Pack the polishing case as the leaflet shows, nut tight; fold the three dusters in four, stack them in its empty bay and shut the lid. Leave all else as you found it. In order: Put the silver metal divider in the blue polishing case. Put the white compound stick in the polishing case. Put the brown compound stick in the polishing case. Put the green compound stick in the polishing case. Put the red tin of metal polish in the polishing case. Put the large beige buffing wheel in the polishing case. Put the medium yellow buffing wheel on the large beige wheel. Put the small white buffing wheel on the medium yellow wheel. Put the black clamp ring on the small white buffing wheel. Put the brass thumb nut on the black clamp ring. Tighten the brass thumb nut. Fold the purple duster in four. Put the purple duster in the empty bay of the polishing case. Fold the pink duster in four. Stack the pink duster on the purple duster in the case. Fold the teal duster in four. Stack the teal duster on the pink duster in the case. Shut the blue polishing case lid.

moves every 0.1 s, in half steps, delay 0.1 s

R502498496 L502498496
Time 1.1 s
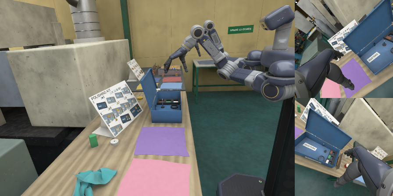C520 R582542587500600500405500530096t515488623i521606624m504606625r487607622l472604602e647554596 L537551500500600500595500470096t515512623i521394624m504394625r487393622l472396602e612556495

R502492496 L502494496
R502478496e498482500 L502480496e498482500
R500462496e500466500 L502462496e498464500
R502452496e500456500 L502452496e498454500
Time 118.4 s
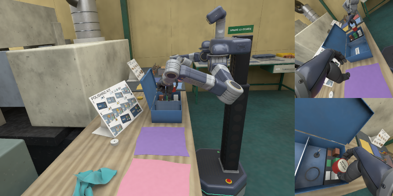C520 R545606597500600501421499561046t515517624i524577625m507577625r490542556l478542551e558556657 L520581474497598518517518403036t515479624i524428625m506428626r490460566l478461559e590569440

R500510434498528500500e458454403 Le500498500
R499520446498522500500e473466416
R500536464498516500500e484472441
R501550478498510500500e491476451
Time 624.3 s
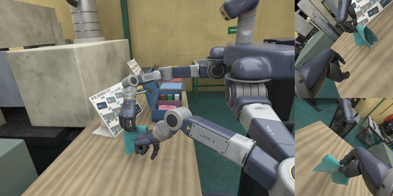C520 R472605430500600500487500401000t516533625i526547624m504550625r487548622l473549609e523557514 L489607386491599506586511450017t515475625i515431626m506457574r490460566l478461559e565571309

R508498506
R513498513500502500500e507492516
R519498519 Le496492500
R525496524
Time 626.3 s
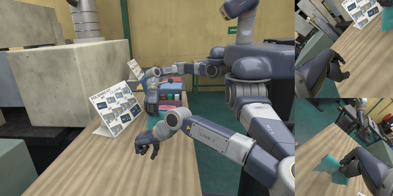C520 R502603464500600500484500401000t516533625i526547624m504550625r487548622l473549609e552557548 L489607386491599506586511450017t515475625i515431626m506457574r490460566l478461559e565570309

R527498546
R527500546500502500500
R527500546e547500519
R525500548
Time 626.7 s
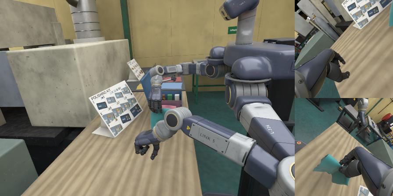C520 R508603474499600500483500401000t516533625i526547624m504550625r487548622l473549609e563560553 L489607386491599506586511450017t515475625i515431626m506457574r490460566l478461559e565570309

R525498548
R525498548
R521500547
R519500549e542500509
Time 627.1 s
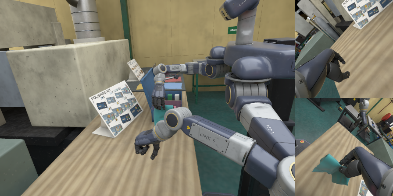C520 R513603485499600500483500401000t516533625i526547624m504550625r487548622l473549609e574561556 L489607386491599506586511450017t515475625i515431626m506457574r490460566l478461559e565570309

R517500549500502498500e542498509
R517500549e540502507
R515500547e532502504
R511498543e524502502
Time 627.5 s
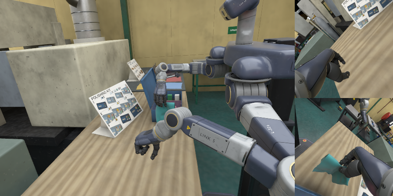C520 R516603496500600500482500402000t516533625i526547624m504550625r487548622l473549609e583561558 L489607386491599506586511450017t515475625i515431626m506457574r490460566l478461559e565570309

R510498539e520500501
R508498533e518500501
R506500524e512500501
R505500518e508500501
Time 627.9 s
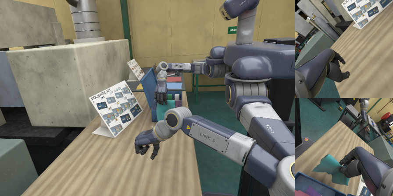C520 R517603504500600500482500402000t516533625i526547624m504550625r487548622l473549609e589562558 L489607386491599505586511450017t515475625i515431626m506457574r490460566l478461559e565570309

hold
R502498502
hold
hold
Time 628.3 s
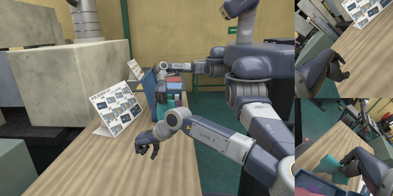C520 R518603506500600500482500402000t516533625i526547624m504550625r487548622l473549609e590562558 L489607386491599505586511450017t515475625i515431626m506457574r490460566l478461559e565570309

hold
hold
hold
hold
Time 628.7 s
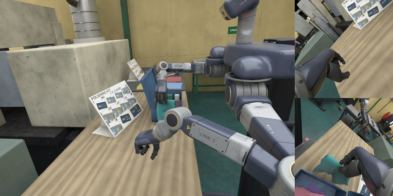C520 R518603506500600500482500402000t516533625i526547624m504550625r487548622l473549609e590562558 L489607386491599505586511450017t515475625i515431626m506457574r490460566l478461559e565570309

hold
hold
hold
R504500504
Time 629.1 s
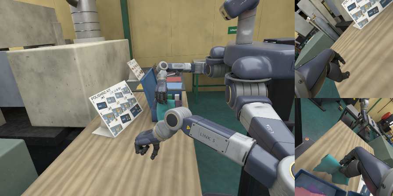C520 R518603506500600500482500402000t516533625i526547624m504550625r487548622l473549609e590562558 L489607386491599505586511450017t515475625i515431626m506457574r490460566l478461559e565570309

R503500510
R505500514
R505500518
R505500522500498500500
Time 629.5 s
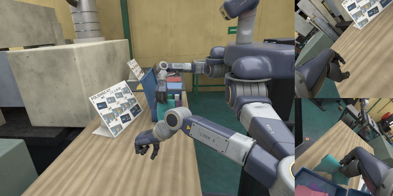C520 R518603508500600500482500402000t516533625i526547624m504550625r487548622l473549609e591562558 L489607386491599505586511450017t515475625i515431626m506457574r490460566l478461559e565570309

R506502526
R506504528
R506504530e512496501
R506504530e510496501
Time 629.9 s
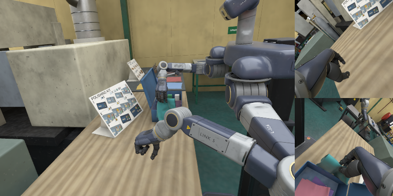C520 R519604514500600499483500401000t516533625i526547624m504550625r487548622l473549609e593563558 L489607386491599505586511450017t515475625i515431626m506457574r490460566l478461559e565570309

R508504533e510498501
R508506531e510498501
R506508530e508504499
R506508530e506504498
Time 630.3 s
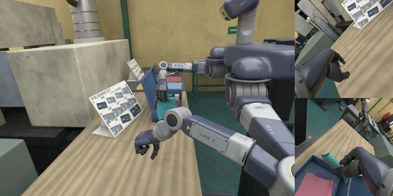C520 R520605521500600500483500401000t516533625i526547624m504550625r487548622l473549609e596562558 L489607386491599505586511450017t515475625i515431626m506457574r490460566l478461559e565571309

R506508530
R508510531502500500500
R508510529
R506510528
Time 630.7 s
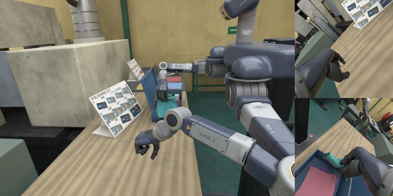C520 R521607528500600500483500401000t516533625i526547624m504550625r487548622l473549609e597563558 L489607386491599505586511450017t515475625i515431626m506457574r490460566l478461559e565570309

R506512528
R506512528
R506512528e504498500
R506514528e504498500
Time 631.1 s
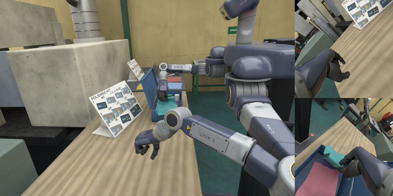C520 R522610534500600500483500401000t516533625i526547624m504550625r487548622l473549609e598565557 L489607386491599505586511450017t515475625i515431626m506457574r490460566l478461559e565570309

R506514528e500500500
R508514527
R506514526
R506516526
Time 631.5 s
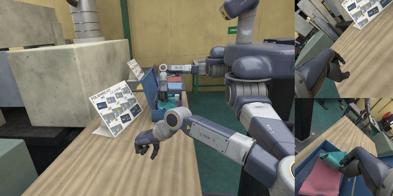C520 R523614540500600500483500401000t516533625i526547625m504550625r487548622l473549609e599565557 L489607386491599505586511450017t515475625i515431626m506457574r490460566l478461559e565570309

R506518524
R506518524
R507518522
R507520522
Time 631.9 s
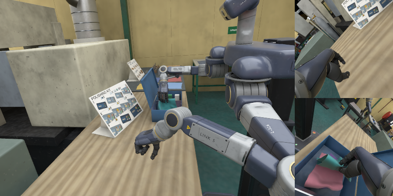C520 R524618546500600500483500401000t516533625i526547624m504550625r487548622l473549609e599566557 L489607386491599505586511450017t515475625i515431626m506457574r490460566l478461559e565570309

R505522522
R505522522e494502500
R505522520e496500500
R505520518
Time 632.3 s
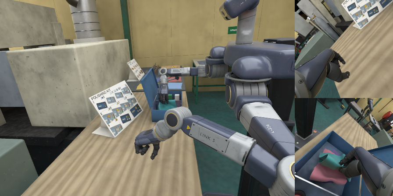C520 R525623551500600500483500401000t516533625i526547624m504550625r487548622l473549609e598568557 L489607386491599505586511450017t515475625i515431626m506457574r490460566l478461559e565570309

R505520516
R505518514
R503514510
R503510508
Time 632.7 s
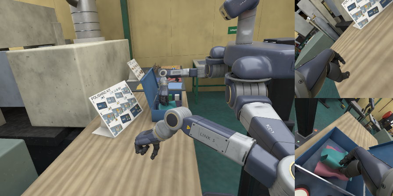C520 R526627555500600500483500401000t516533625i526547625m504550625r487548622l473549609e597569556 L489607386491599505586511450017t515475625i515431626m506457574r490460566l478461559e565570309

R504508506
hold
hold
hold
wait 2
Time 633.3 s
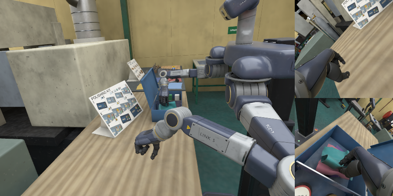C520 R526629556500600500483500401000t516533625i526547624m504550625r487548622l473549609e597570556 L489607386491599505586511450017t515475625i515431626m506457574r490460566l478461559e565570309

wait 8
R502502500
R502506502
R502508502
R502508502
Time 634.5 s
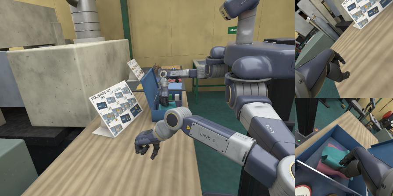C520 R526630557500600500483500401000t516533625i526547624m504550625r487548622l473549609e597570556 L489607386491599505586511450017t515475625i515431626m506457574r490460566l478461559e565570309

R502504500500500502500
R502500500
hold
hold
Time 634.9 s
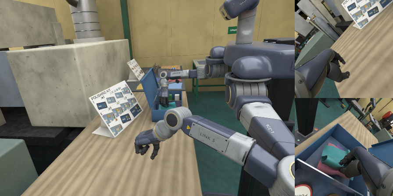C520 R526631557499600500483500401000t516533625i526547624m504550625r487548622l473549609e597571556 L489607386491599505586511450017t515475625i515431626m506457574r490460566l478461559e565570309

Ri494490495
Rt501519493i495495497m501498498r500504500l499505501
Rt500505498i497507501m500509500r500510500l498510501
Rt500494500i498517501m500512500r500514500l499516500
Rt500491500i499517500m500513499r500515500l500516499
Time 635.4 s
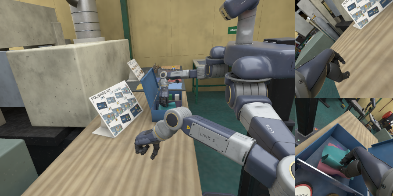C520 R526631557499600500483500401002t515535624i523550625m504553625r487552622l472553610e597571556 L489607386491599505586511450017t515475625i515431626m506457574r490460566l478461559e565570309

Rt500490501i498515499m500511500r501511500l501511499
Rt500495500i499506499m500506500
Rt500499500i499501500
hold
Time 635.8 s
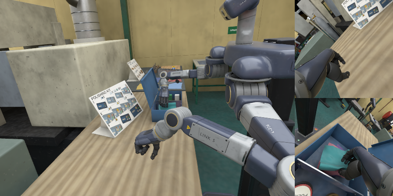C520 R526631557499600500483500401026t515527624i521568625m504567625r488567622l472569609e597571556 L489607386491599505586511450017t515475625i515431626m506457574r490460566l478461559e565570309

Rm500499500
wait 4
R502498498
R502494500
R502488500
R502482500
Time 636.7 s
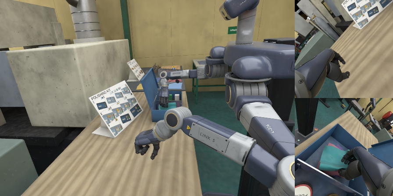C520 R526630557499600500483500401025t515527624i521567625m504566625r488568622l472569609e597571556 L489607386491599505586511450017t515475625i515431626m506457574r490460566l478461559e565570309

R504478500
R504472502500500498500e498482506
R504470502e498480506
R504466502e502482504
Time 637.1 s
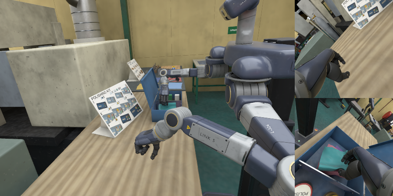C520 R526626558500600500483500401025t515527624i521567625m504566625r488568622l472569609e597569557 L489607386491599505586511450017t515475625i515431626m506457574r490460566l478461559e565570309

R506464500498502500500e506486502
R508464501500504500500e510484503
R508464501500504500500
R508464499500504500500
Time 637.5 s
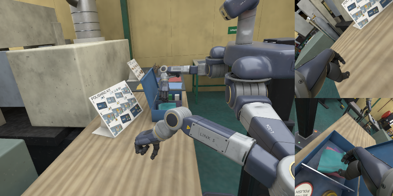C520 R527618558500600500481500402025t515527624i521567625m504566625r488568622l472569609e599565557 L489607386491599505586511450017t515475625i515431626m506457574r490460566l478461559e565570309

R508464499500506500500
R508464499500506500500
R508464499500506500500
R510464499500508500500e514482501
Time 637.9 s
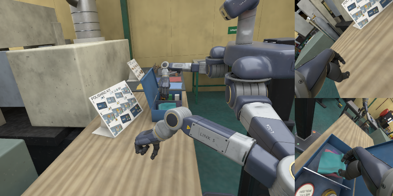C520 R529611558500600500478500403025t515527624i521567625m504566625r488568622l472569609e601562558 L489607386491599505586511450017t515475625i515431626m506457574r490460566l478461559e565570309

R510466497500510500500e516480501
R510468497500508500500
R510468499500508500500
R508472499500508500500
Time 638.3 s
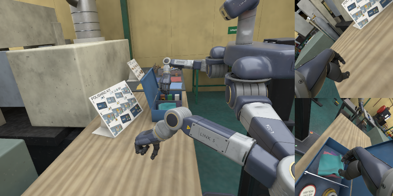C520 R531603558500600500472500404025t515527624i521567625m504566625r488568622l472569609e604559558 L489607386491599505586511450017t515475625i515431626m506457574r490460566l478461559e565570309

R506478498500506500500
R506482498500504500500
R504486498
R504492498500502500500
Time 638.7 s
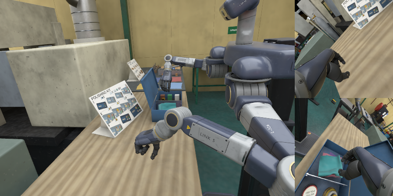C520 R532598558501600500467500406025t515527624i521567625m504566625r488568622l472569609e607557558 L489607386491599505586511450017t515475625i515431626m506457574r490460566l478461559e565570309

hold
R502498498
hold
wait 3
Le499520508
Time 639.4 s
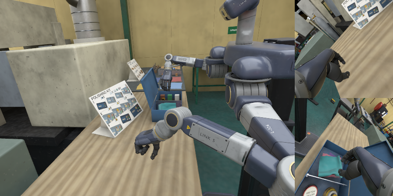C520 R532597558501600500466500406025t515527624i521567625m504566625r488568622l472569609e607557557 L489607386491599505586511450017t515475625i515431626m506457574r490460566l478461559e565570309

Le503554520
Le504578532
L500500498e501584540
Le499580546
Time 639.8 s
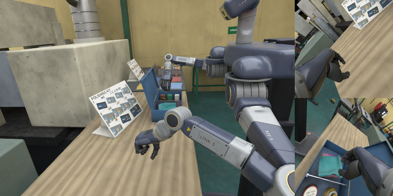C520 R532597558501600500466500406025t515527624i521567625m504566625r488568622l472569609e607556557 L489607386491599506586511450017t515475625i515431626m506457574r490460566l478461559e566581313

Le497576550
Le495570554
Le494566558
Le492560562
